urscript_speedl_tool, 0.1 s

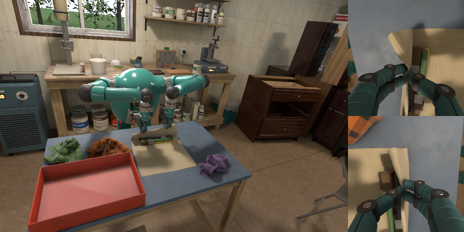R -116 614 966, -5 99 11, -34 -12 93, 0, tips 0 -8 145, 12 3 146, -12 2 147. L 22 600 1011, -4 99 12, 33 12 -94, 0, tips 0 5 143, 12 -6 145, -12 -7 145. Base. Camera 689, 5 46 89, 99 -11 0

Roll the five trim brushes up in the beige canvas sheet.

speedl(in_tool([-0.002, -0.039, 0.008, -0.23, 0.00, 0.05]), a=5) # right
rq_move(255) # right
set_thumb([0.000, 0.000, 0.000]) # right
set_index([0.000, 0.000, 0.000]) # right
set_middle([0.000, 0.000, 0.000]) # right
speedl(in_tool([0.002, 0.053, 0.010, 0.28, -0.03, 0.01]), a=5) # left
rq_move(255) # left
set_thumb([0.000, 0.000, 0.000]) # left
set_index([0.000, 0.000, 0.000]) # left
set_middle([0.000, 0.000, 0.000]) # left
set_base([0.000, 0.000, 0.00])
